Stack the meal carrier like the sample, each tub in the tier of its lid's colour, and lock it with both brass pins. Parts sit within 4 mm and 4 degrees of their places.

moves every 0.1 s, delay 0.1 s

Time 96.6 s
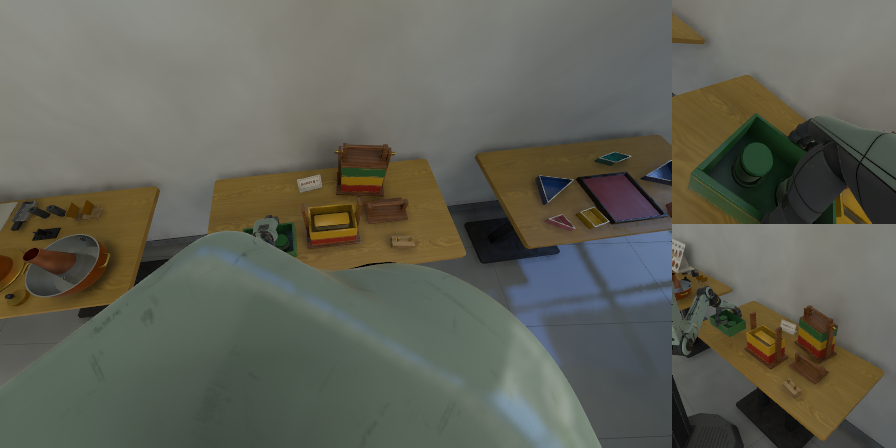C563 R437700334499600501484499599115t521485646i527631646m505629649r484629644e504664247 E543563

R543475476
R549481488499501499500
R552487499500502499500t494523503
R550492508
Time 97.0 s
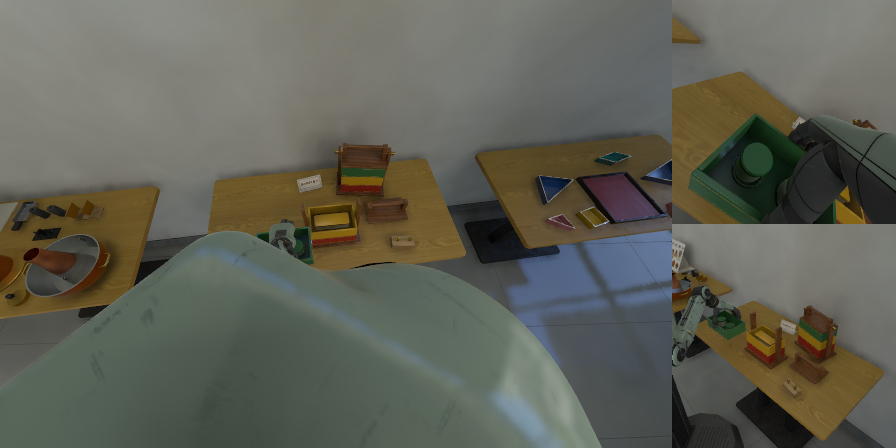C563 R453691326499600500485500599115t521485646i528631646m505629649r484629644e515663235 E543563

R547496514
R545498518500501500500
R543499519
R543500519500501499500
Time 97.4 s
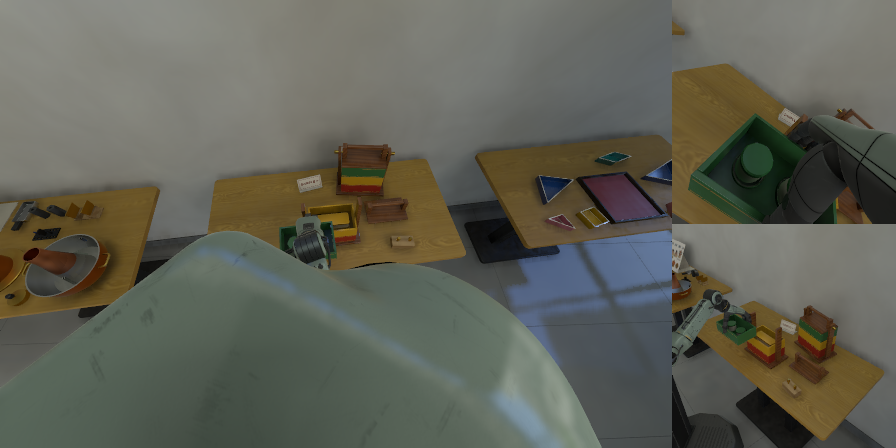C563 R476689332498600499487500599115t519484646i528630646m505629649r484629644e515662227 E543563

R543500519
R541499518501501499500
R533499514
R523499509500501499500
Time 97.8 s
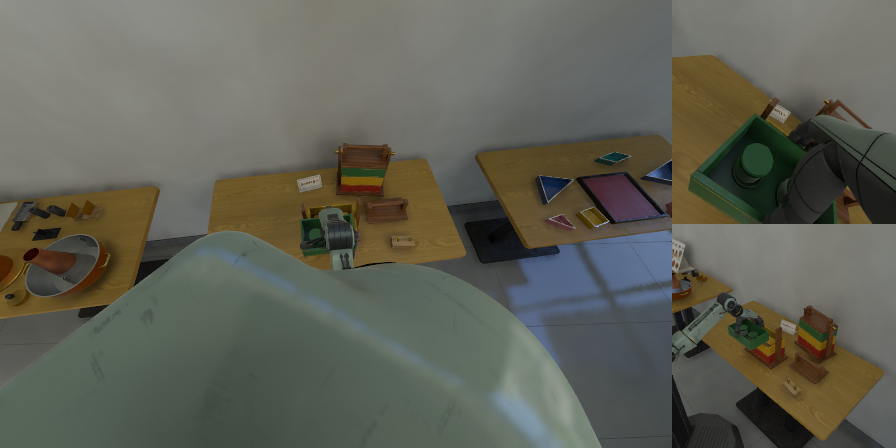C563 R495690340499600500487500599115t519484646i528630646m505629649r484629644e509663230 E543563

R511499505
hold
Rt496522503r501490503
R500498499
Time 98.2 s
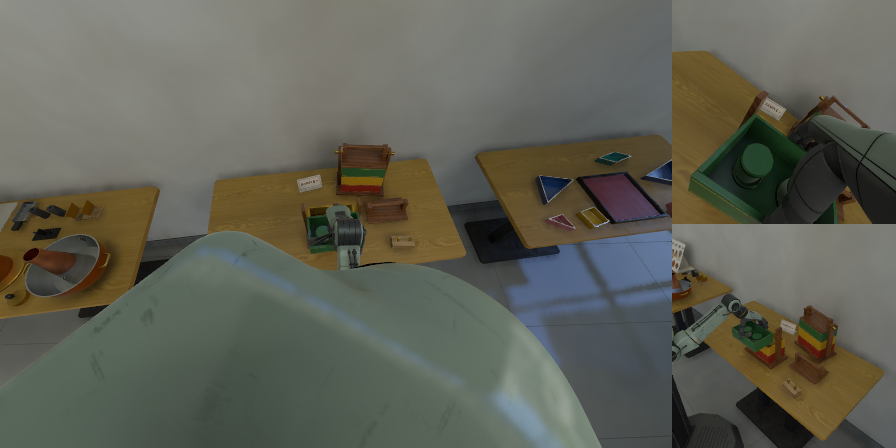C563 R499690342499600499488501599115t519484646i528630646m505629649r484629644e508663232 E543563

R500498501
R499499509500501501500i499481505r500488503
R498500518499501501500
R497500527499500501500
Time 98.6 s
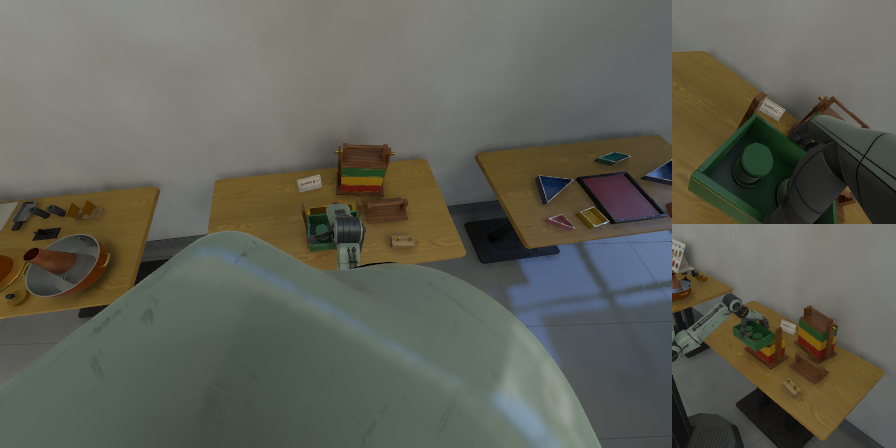C563 R499690343499600500489500599115t519484646i528630646m505629649r484629645e508663234 E543563

R495500534
R495501537
R496502535
R497505526
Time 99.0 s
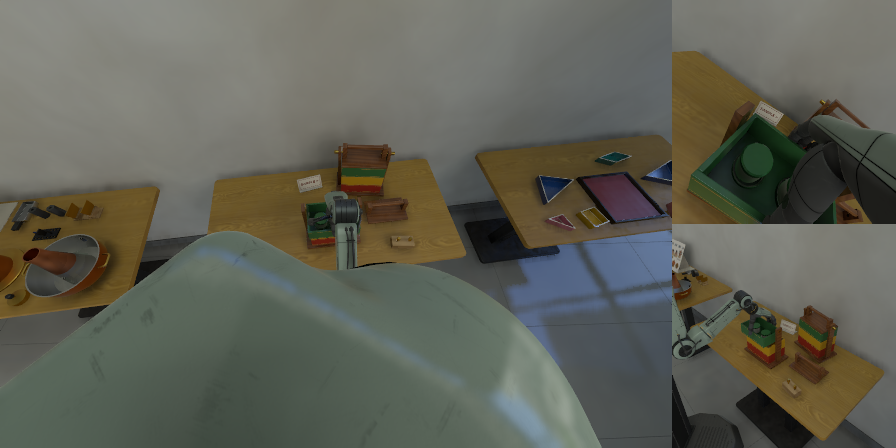C563 R497691359498600498489502599115t519484646i527630646m505629649r484629645e508664248 E543563

R497509516t496521503m501485502r501488503
R498510507
R500508501
hold
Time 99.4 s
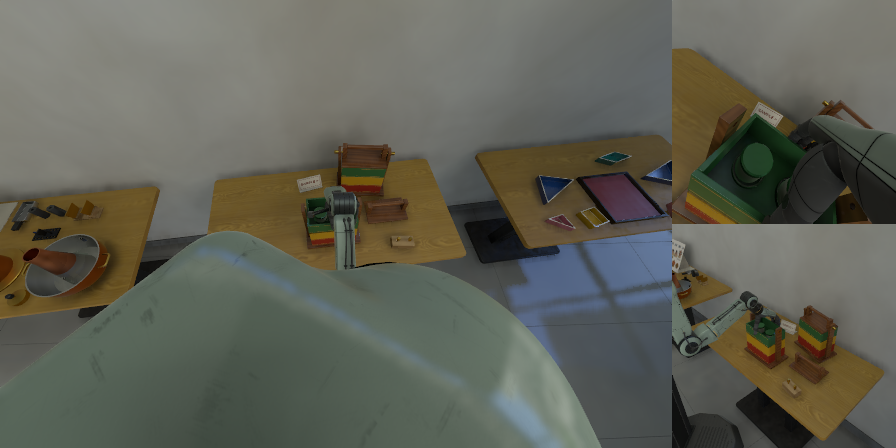C563 R496695365498600498489502599115t519484646i527630646m505629649r484629645e508663255 E543563

R500500499
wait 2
R500500500t498510502i500491503m500492501r500494502
Rt499500500i500500501m500499500r500500501
Rt500499500i500501500m500501500r500501500
Rt500499500r500501499
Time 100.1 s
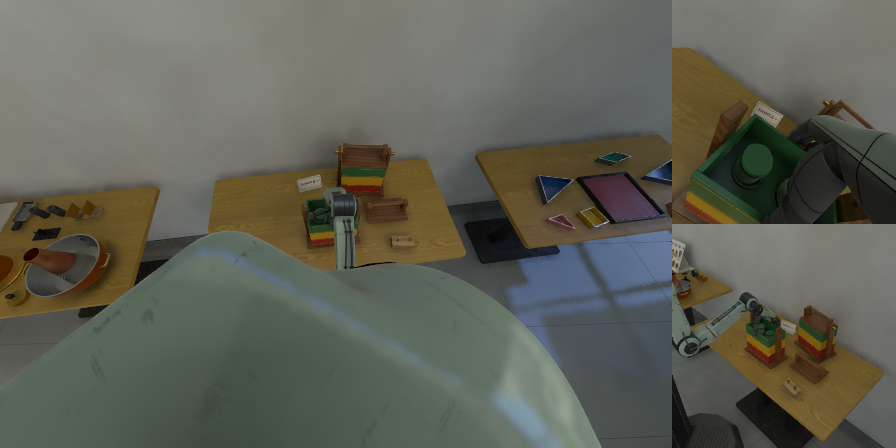C563 R496696366498600499489501599115t519482645i528633646m505630649r484630645e508663254 E543563

Rt500501500i500500499m500501499
R500498500t500501500m500501499r500501499
R500492500t500496497i500505496m500505496r500505497
R500484498t500490494i500509494m500510493r500507495
R502478489t501490493i500510492m500510492r500512491
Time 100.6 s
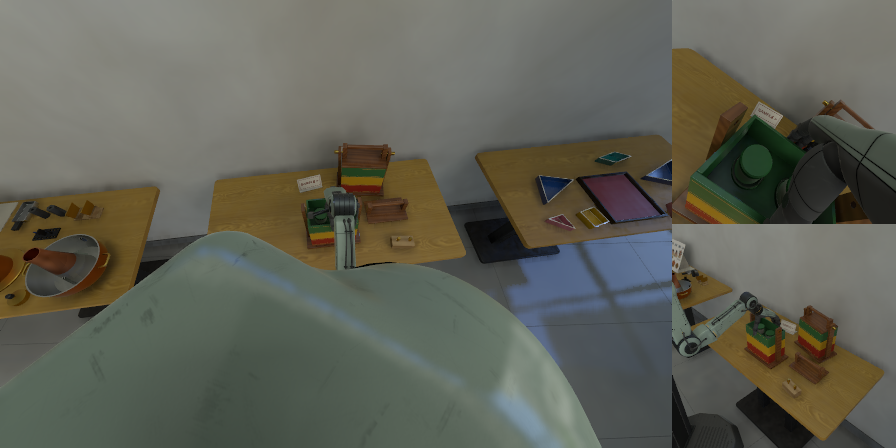C563 R496695365498600499489501599115t519480644i528634644m505632648r484631644e508663255 E543563

R503476479t502493495i500506495r500507494
R504482468t499498498i500502499r500505496
R505491462t499500499i500499501
R504497468t499500500
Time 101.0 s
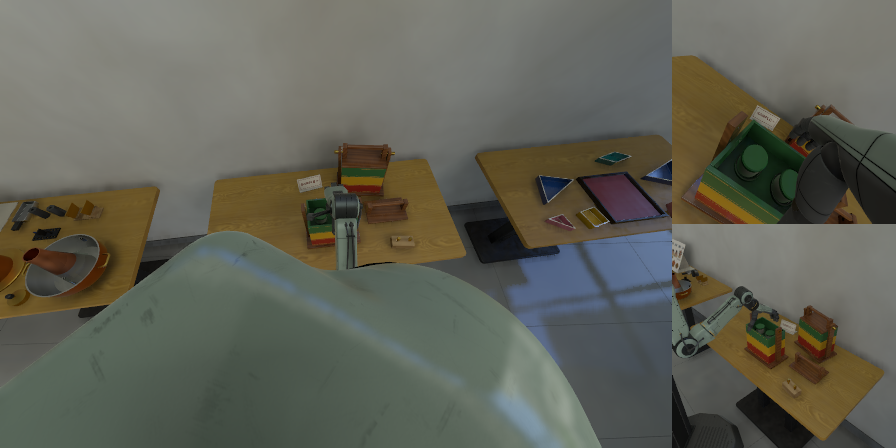C563 R497685357498600499489501599115t520470638i528643637m505642640r484642636e508663249 E543563

R503498479
R502500490
hold
hold
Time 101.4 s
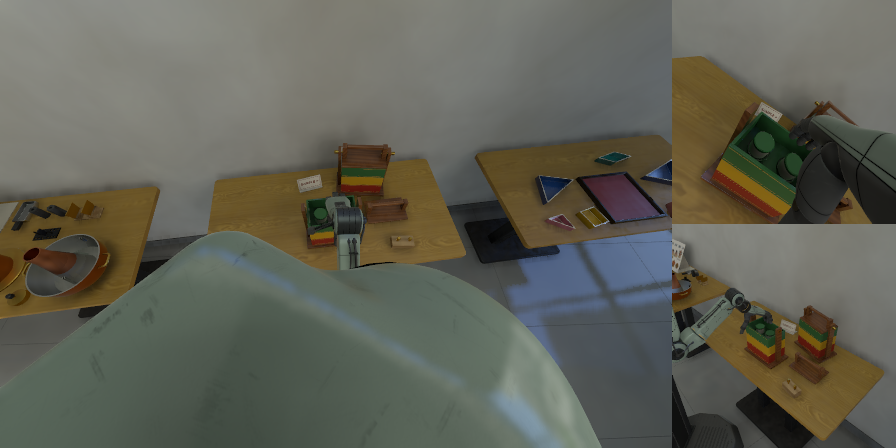C563 R498684347498600499489500599115t519471638i528641638m505642640r484642635e508664240 E543563

R500500500
R501498500t500502501i500499501m500498501r500498501
R509491501t500506504i500496504m500495504r500494504
R518483503t500509506i500492506m500491506r500491506
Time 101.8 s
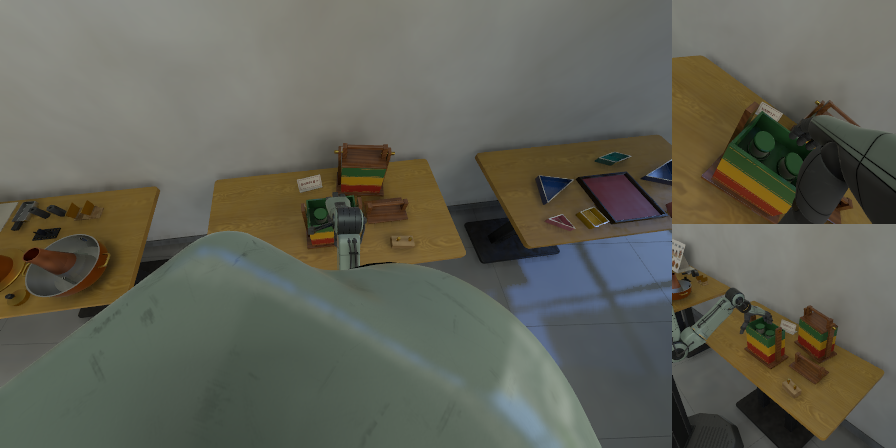C563 R498684347498600499489501599115t519471638i528641638m505642640r484642635e508664241 E543563

R529475507t500510506i500490507m500490507r500490507
R537471510i500489507m500489507r500489507
R543476514500500499500i500489506m500489505r500489504
R546484519t500505503i500488504m500488502r500488502
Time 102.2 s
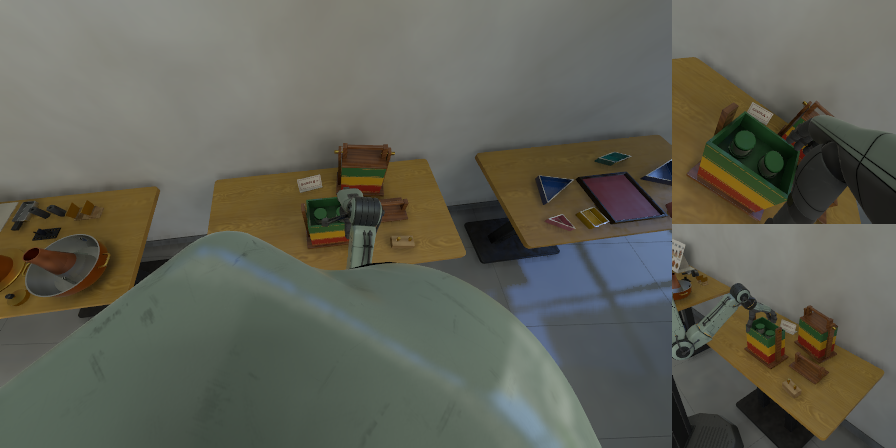C563 R510674350498600499489501599115t519481644i528632646m505631648r484631643e509664249 E543563

R545499525t500507503i500488502m500489500r500489500
R542513529t500510503i500490500m500489500r500489500
R536524529501499499500t500511502i500493499m500489500r500489500
R530532529t500510501i500493499m500489500r500489500
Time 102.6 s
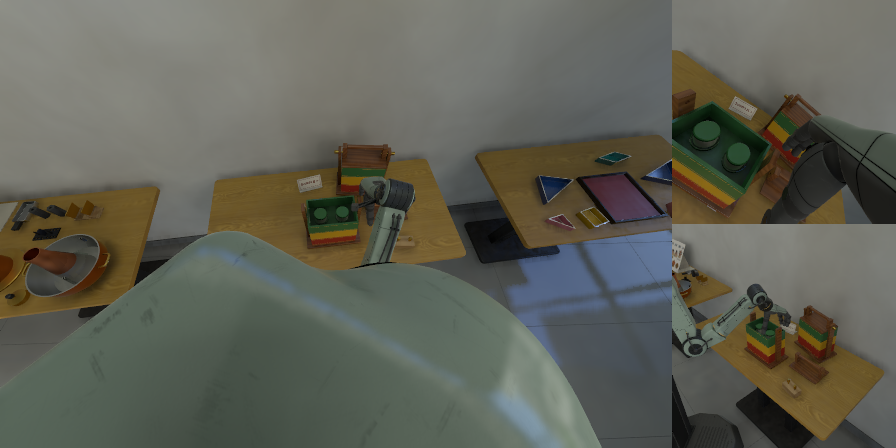C563 R530673360498600499488501599108t519488648i527615651m505616650r484616645e515662263 E543563

R527537529i500492500m500489500r500489500
R525539529t500501500i500490500m500489500r500489500
R525540529t500502500i500489500m500489500r500489500
R524540529t500506500i500489500m500489500r500489500
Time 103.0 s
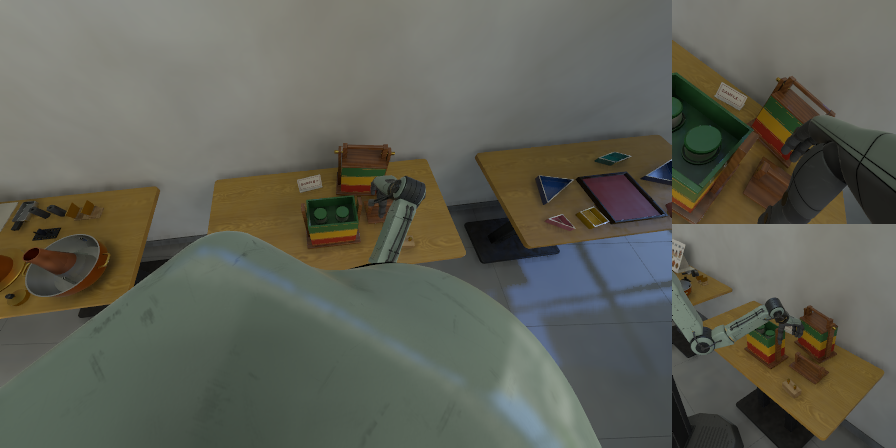C563 R543688373498600499487501599087t519498649i527605650m505602650r484602645e520659270 E543563

R524538528t500510500i500489500m500495500r500495500
R523537527t500510500i500495500m500496500r500496500
R521535526t500510500i500496500m500498500
R520533525502500498500t500511500
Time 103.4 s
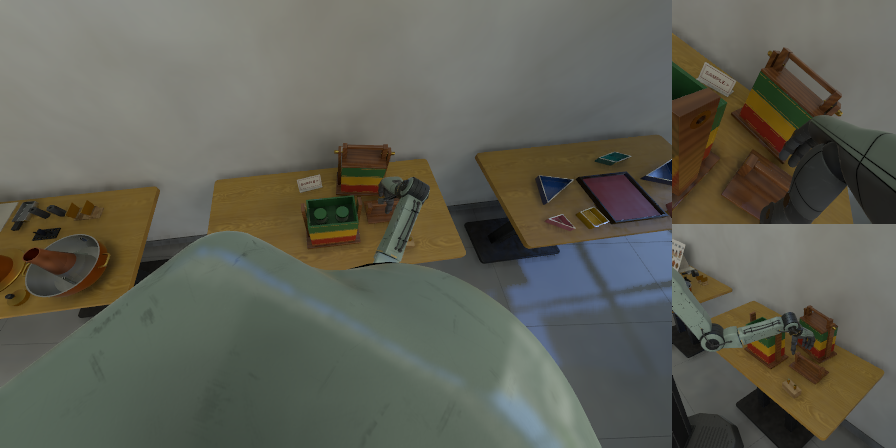C563 R554705385498600499487501599067t519506649i527592650m505593650r484593645e526655279 E543563

R517527520t500511500
R512520514t500501500i500498500m500499500
R505512508t501508499i500494499m500497499
Rt500502500i500500499m501500500
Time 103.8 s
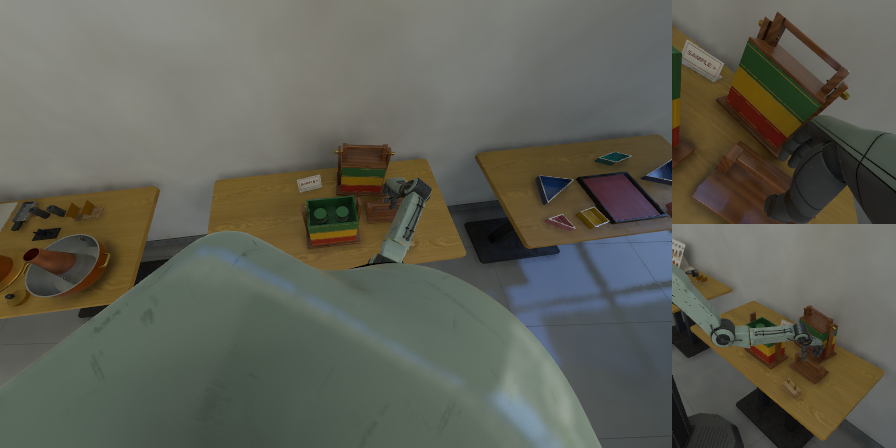C563 R562717394499600499487500599054t519518649i527591650m505591650r484591645e532650289 E543563

R499501500t500504500i500499500m500499500
Ri500503501m500502501
Rm499500500
R499508500t500504500i500497500m500496500r500496500
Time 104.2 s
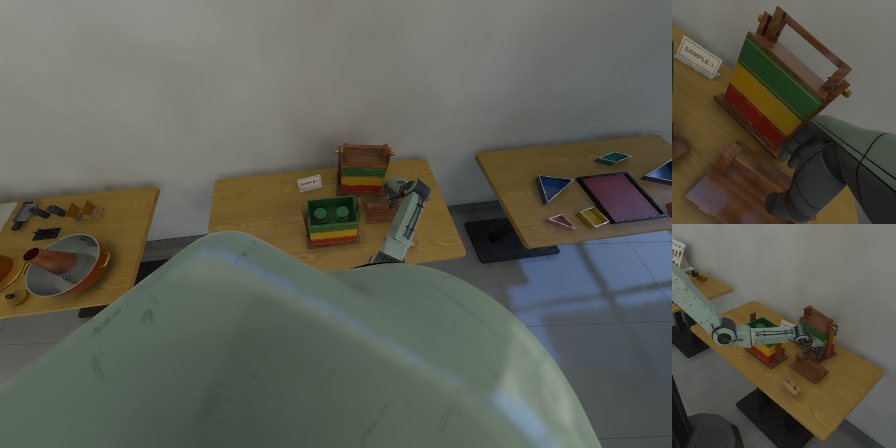C563 R563718395500600500487500599050t519521649i527589650m505590650r484591645e532649289 E543563

R499517500t500506500i500494500m500495500
R499520500m500495500r500495500
R500518501t500505500i500495500m500495500r500496500
R500512501t500505500i500494500m500495500r500496500
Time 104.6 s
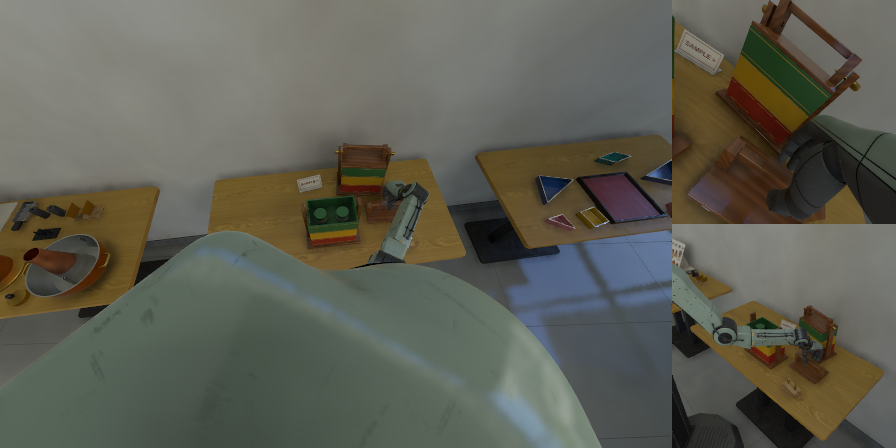C563 R562724395500600500487500599041t519526649i527585650m505586650r484587645e533649290 E543563

R500504500t500505500i500494500m500495500r500496500
Rt500505500i500494500m500495500r500496500
Rt500505500i500494500m500495500r500496500
Rt500505500i500494500m500495500r500496500
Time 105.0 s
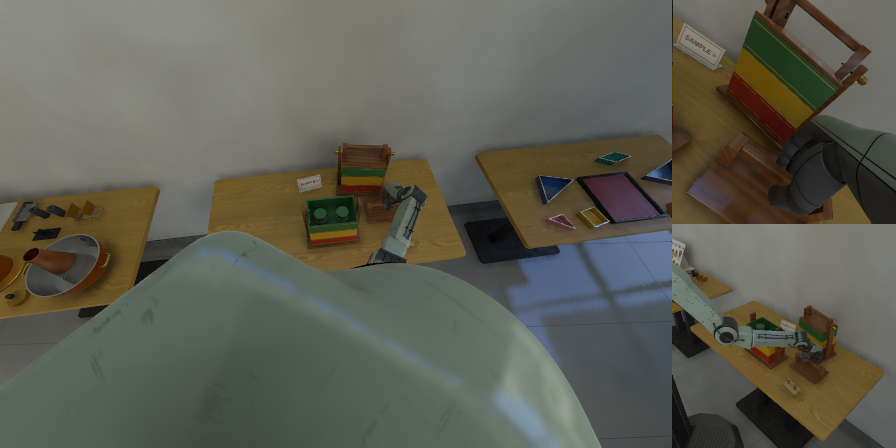C563 R562727395500600500487500599029t520531649i527578650m505580650r484582645e533648291 E543563

Rt500505500i500494500m500495500r500496500
Rt500505500i500494500m500495500r500496500
Rt500505500i500498500m500495500r500496500
Rt500506500m500495500r500496500
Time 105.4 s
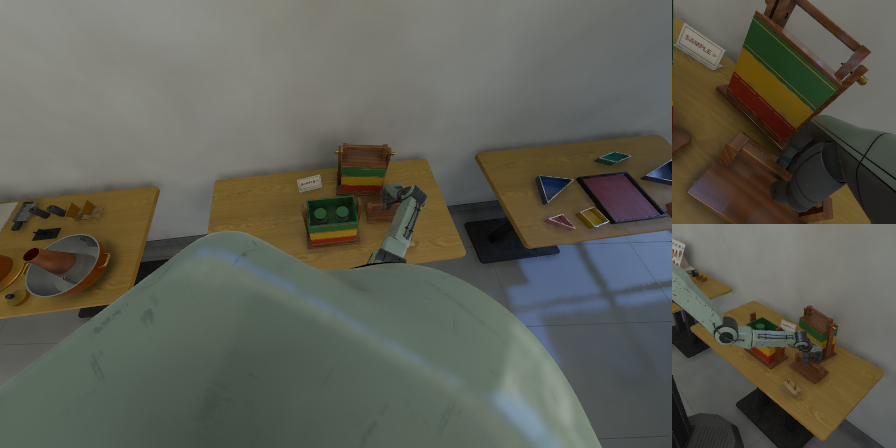C563 R562727395500600500487500599017t520537649i527572651m505573650r484577645e533648291 E543563

Rt500501500m500495500r500496500
Rt500506498i500494498m500499499r500494500
Rt501514496i500489497m500497498r500492500
Rt502522493i499486496m500495497r500493500
